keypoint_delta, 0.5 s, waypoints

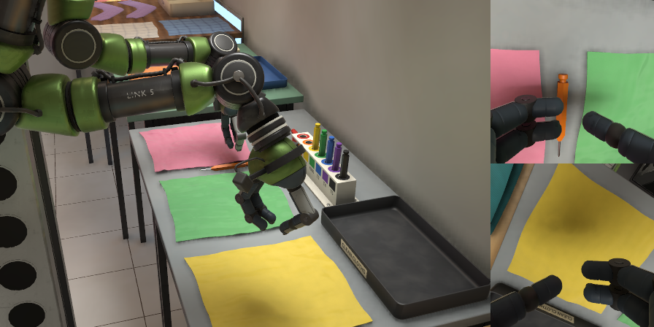R 46 487 723, 1 100 0, -79 0 61, 17, tips 0 -18 129, 12 17 131, -12 17 131. L -20 581 1205, 12 98 -17, 25 -19 -95, 17, tips 0 18 130, 12 -16 131, -12 -16 131. Base. Camera 634, 0 46 89, 100 0 0

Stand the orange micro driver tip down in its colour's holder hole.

R500500500503500497496500503t500500500i500500500m500500500 L499550505486500491482501499t500499500i500501500m500501500 B500500500
